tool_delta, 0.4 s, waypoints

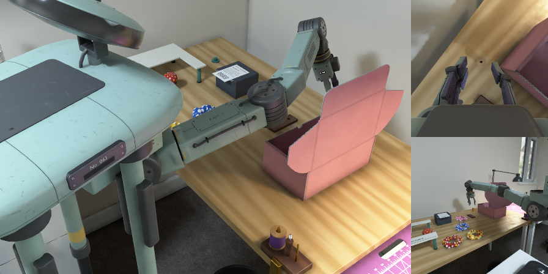R 408 838 1318, 38 92 -10, -25 0 -97, 51. Base. Camera 943, -1 60 80, 100 1 0

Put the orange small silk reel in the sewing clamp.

R492503544500500499500 B500500500
